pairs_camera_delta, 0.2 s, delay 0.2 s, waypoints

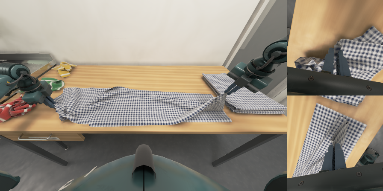R 389 -19 453, 1 52 85, 57 70 -43, 2. L -483 48 527, -2 66 75, -20 -74 64, 8. Base. Head 0 43. Camera 1280, 0 -73 -68

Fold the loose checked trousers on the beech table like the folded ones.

R: position x=+5 y=-24 z=+5 rotation rx=+1.0 ry=+3.1 rz=+5.5 grip=-2 | L: position x=-9 y=-9 z=+3 rotation rx=+0.9 ry=+1.4 rz=+1.3 grip=-3 | base forward=+0 left=+0 turn_left=+0.0
